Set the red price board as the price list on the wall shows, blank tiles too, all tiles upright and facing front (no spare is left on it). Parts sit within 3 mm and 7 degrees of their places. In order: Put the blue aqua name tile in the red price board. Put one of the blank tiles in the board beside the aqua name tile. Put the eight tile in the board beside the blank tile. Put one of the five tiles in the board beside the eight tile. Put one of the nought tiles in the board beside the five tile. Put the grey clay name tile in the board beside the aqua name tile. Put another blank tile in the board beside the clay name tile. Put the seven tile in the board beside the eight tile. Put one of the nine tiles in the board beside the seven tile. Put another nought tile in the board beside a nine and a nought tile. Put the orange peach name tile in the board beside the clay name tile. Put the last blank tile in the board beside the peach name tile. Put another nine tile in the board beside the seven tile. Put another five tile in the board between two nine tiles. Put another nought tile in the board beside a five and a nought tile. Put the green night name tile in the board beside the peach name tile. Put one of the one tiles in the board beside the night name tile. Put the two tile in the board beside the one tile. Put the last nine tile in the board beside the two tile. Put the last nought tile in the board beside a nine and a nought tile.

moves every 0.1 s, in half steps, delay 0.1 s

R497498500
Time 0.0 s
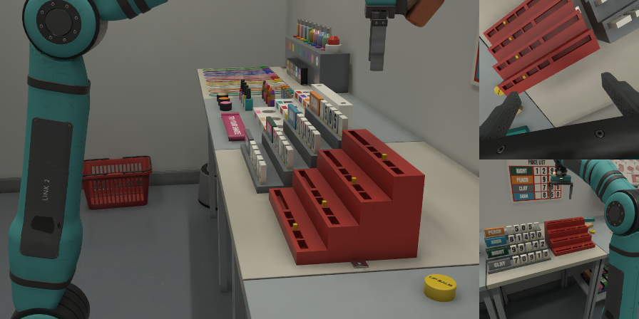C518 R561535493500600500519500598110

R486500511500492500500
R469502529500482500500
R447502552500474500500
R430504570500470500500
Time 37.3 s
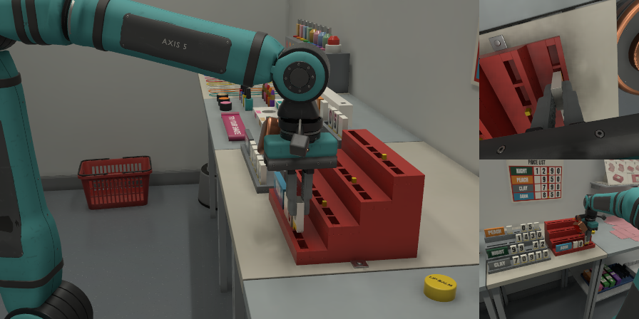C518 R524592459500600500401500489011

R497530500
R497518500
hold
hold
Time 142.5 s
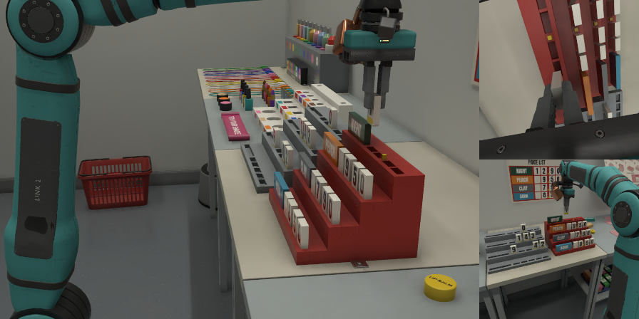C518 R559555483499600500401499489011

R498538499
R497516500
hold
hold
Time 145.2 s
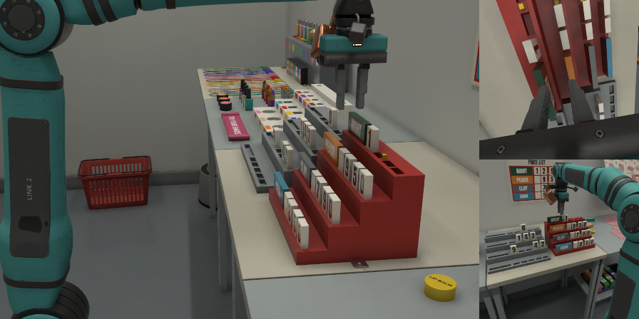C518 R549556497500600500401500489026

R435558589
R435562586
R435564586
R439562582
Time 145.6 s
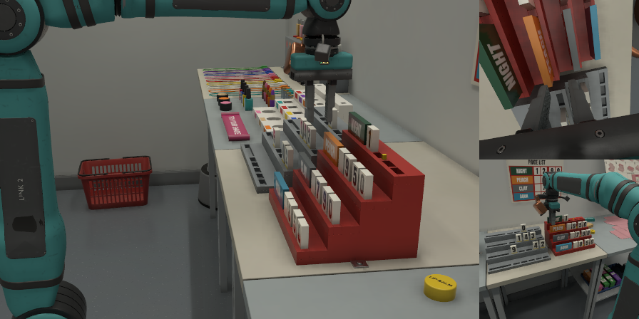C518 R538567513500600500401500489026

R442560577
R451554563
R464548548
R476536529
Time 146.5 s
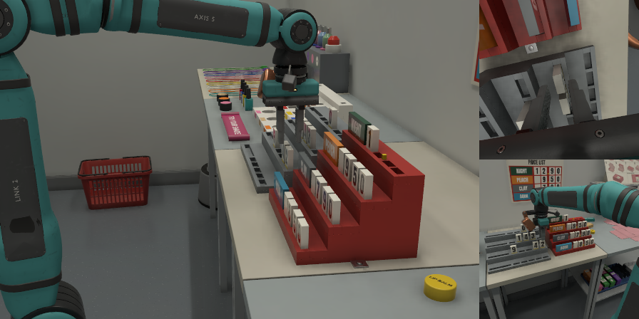C518 R526581529500600500401500489026

R497510500
R498534499
R497548497
R498546499
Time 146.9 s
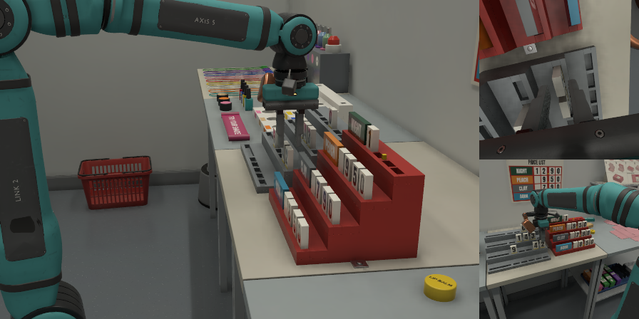C518 R526585529500600500401500489026

R497528500
hold
R497502497
hold
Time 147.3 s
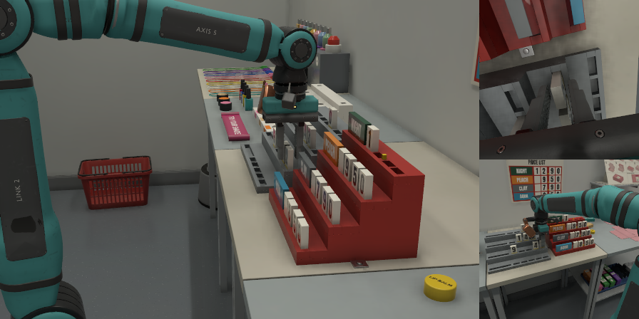C518 R526590529500600500401500489026

R498498499500500500474
hold
hold
hold
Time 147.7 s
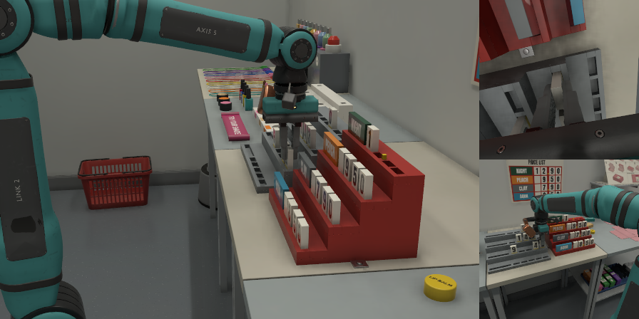C518 R526591529500600500401500489011

R497484497
R497460497
R502432491
R511412478
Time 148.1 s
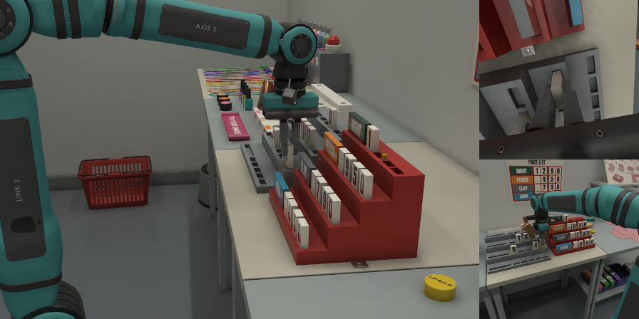C518 R526587529500600500401500489011

R525406456
R537410435
R547420420
R552428411
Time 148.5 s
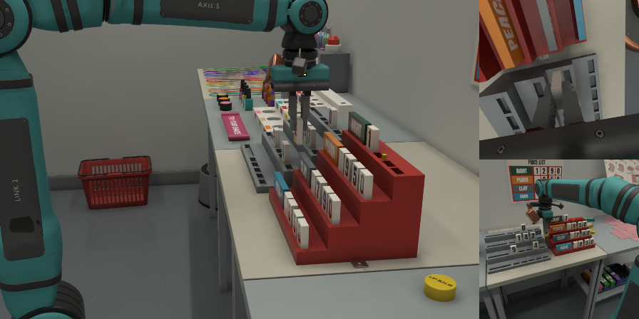C518 R531571521500600500401500489011

R554434405
R556438403
R557442402
R557442402
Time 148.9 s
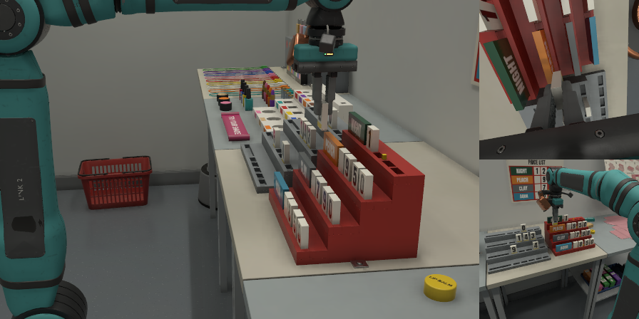C518 R541560505500600501401500489011

R557442402
R557442402
R557452402
R558470400
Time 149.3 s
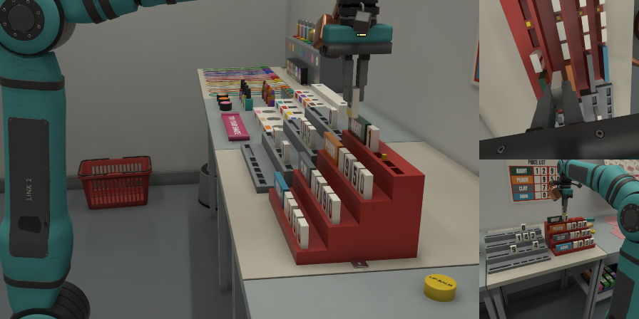C518 R552549487500600501401500489011

R549506418
R529550449
R509574479
R498574496
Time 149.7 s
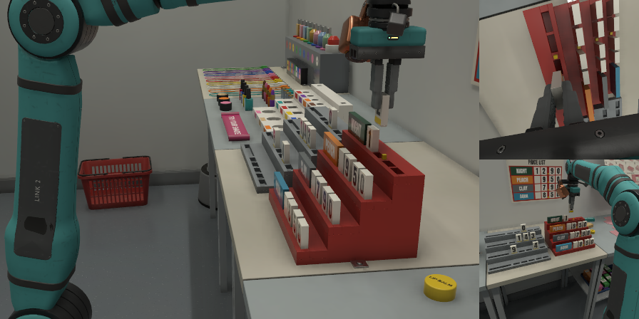C518 R560553474499600500401500489011

R497552500
hold
hold
R497498500
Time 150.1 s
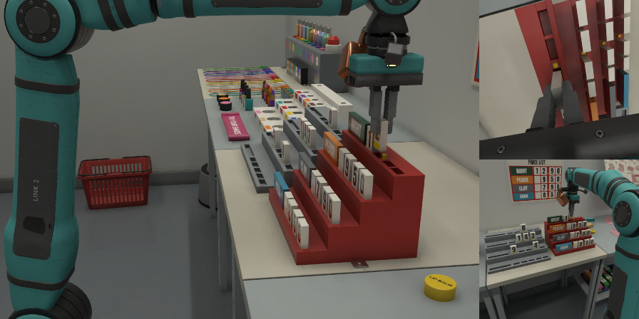C518 R560562474500600500401500489011

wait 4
R499498502
hold
hold
hold
R498510499
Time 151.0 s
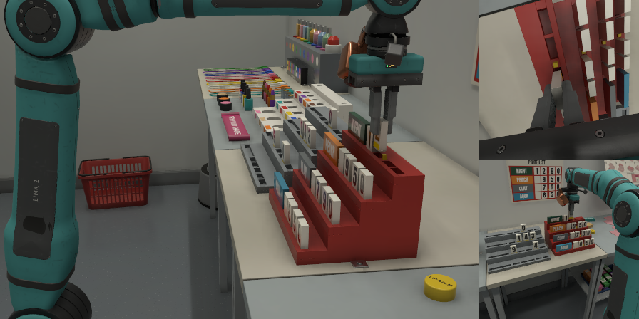C518 R560562474500600500401500489011

R498522499
R498530499
R497528500
R497518500
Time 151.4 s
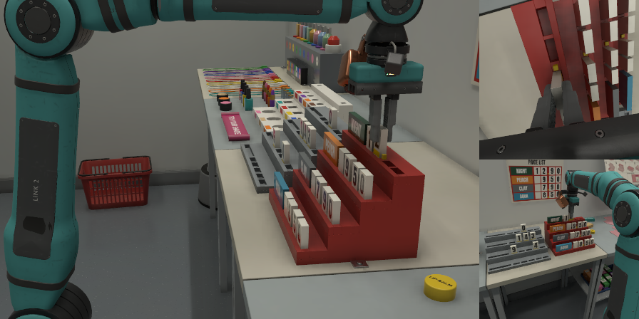C518 R560566474500600500401500489011

hold
hold
hold
R497498500500500500515
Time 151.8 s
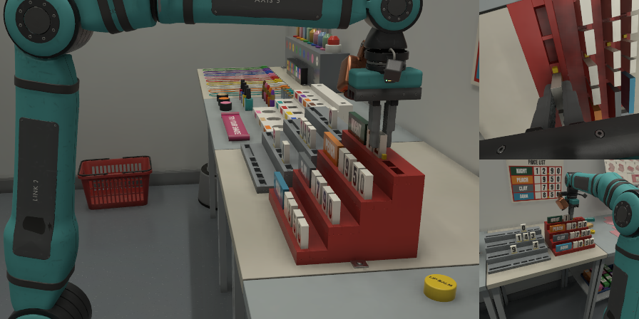C518 R560568474500600500401500489011

hold
hold
hold
R498494499
R497472500
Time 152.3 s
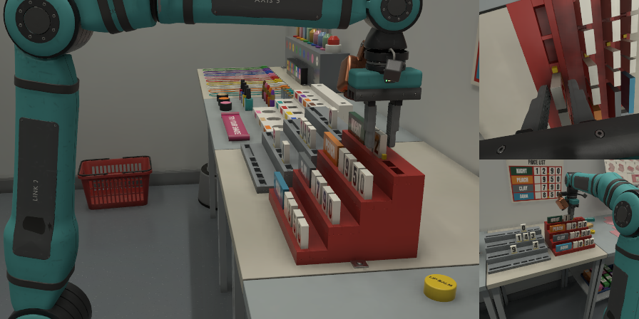C518 R560568475500600500401500489026

R495446506
R486426530
R475424557
R462444588
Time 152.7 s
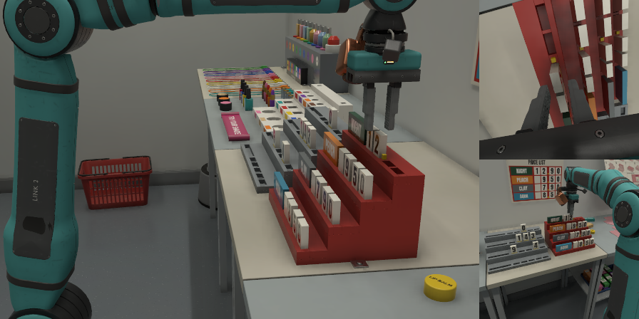C518 R559559477500600500401500489026

R453472609
R450498619
R450514622
R450526622
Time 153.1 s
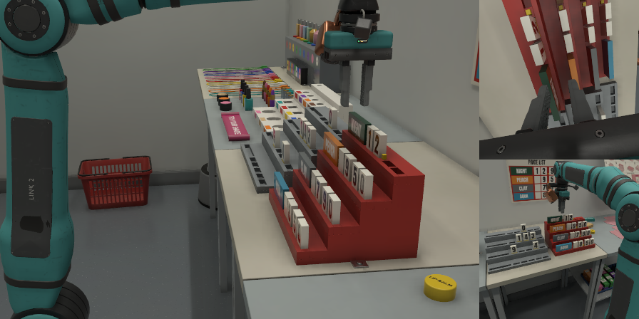C518 R551554496500600499401500489026

R448532620
R450536619
R450538619
R450540619
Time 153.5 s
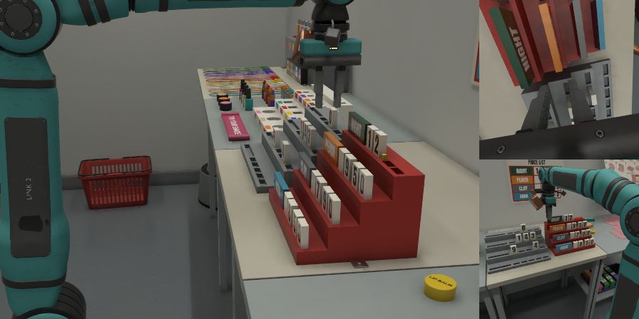C518 R543560518500600499401500489026

R450542619
R451542617
R451542617
R451544617
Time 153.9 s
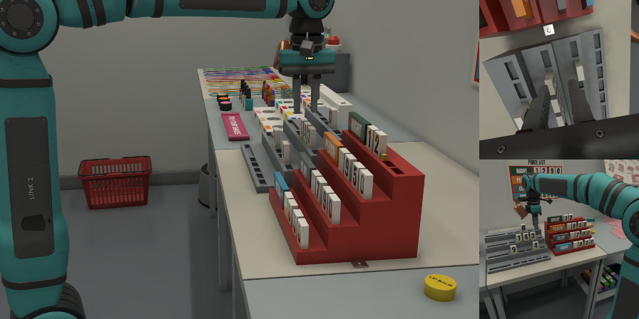C518 R534568539500600499401500489026

R452544616
R454544610
R458544600
R464540579
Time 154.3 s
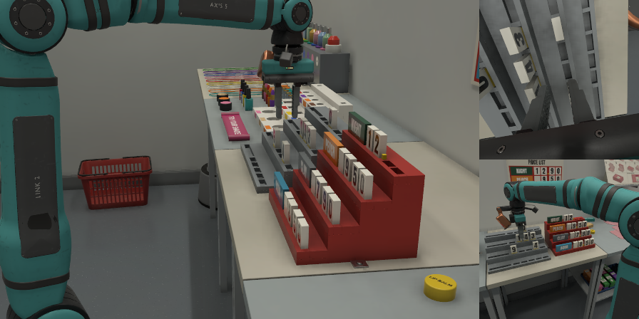C518 R526576559500600499401500489026

R475534557
R485522531
hold
hold
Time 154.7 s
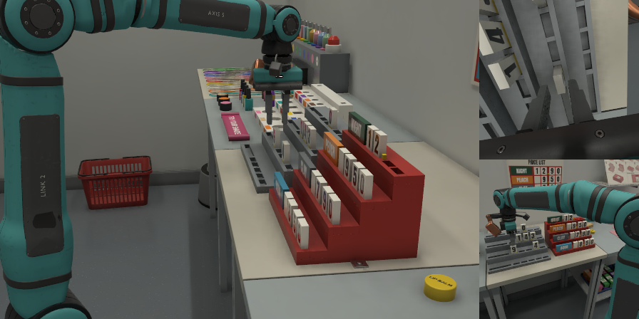C518 R522582569500600499401500489026

hold
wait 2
R498522499
R498544499
R498552499
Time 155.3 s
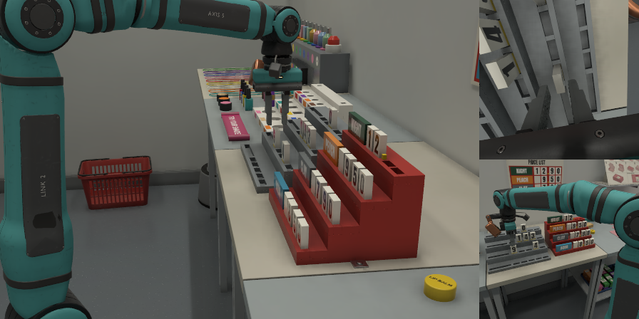C518 R521582569500600500401500489026

R497538497
R497518497
hold
hold
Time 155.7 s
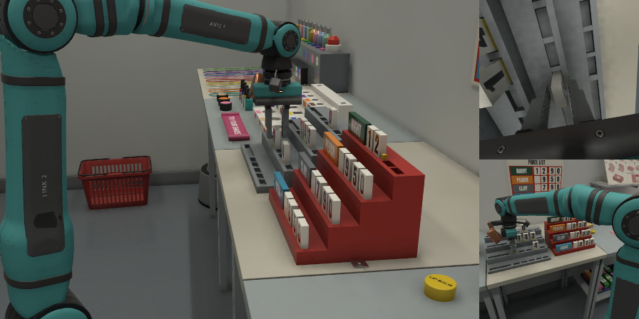C518 R522590569500600500401500489026

R498498499500500500474
hold
hold
hold
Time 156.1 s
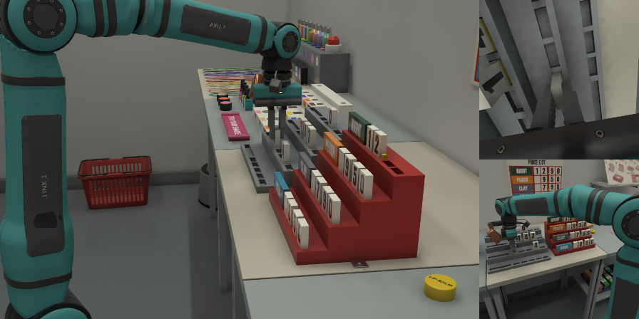C518 R522591569500600500401500489011

R496492499
R497470497
R499444494
R510426469
R521420440
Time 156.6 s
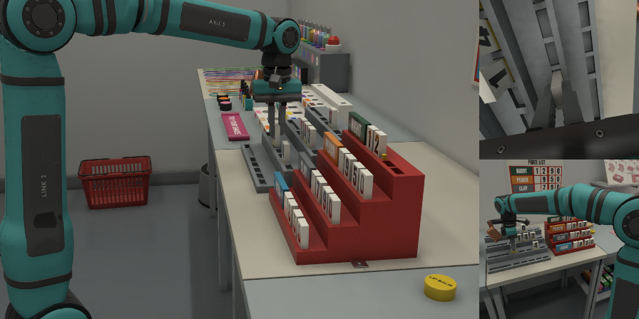C518 R522587569500600500401500489011

R532428407
R537436391
R539442385
R541442384
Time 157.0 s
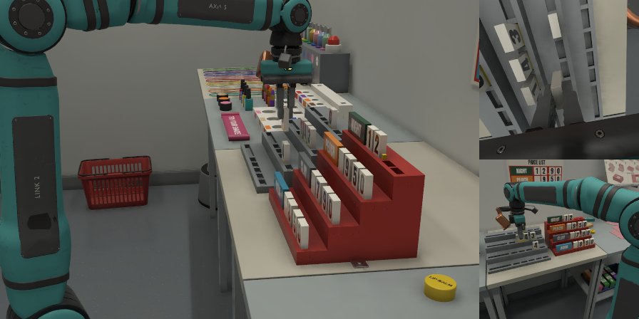C518 R527574555499600500401499489011

R540444381
R540446381
R540446381
R542446382
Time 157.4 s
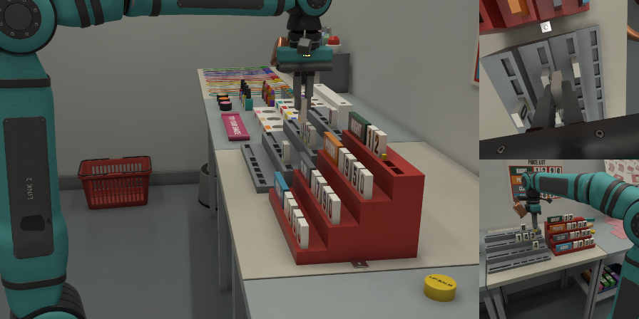C518 R534564535500600501401500489011

R542444382
R542446382
R540446381
R542448379
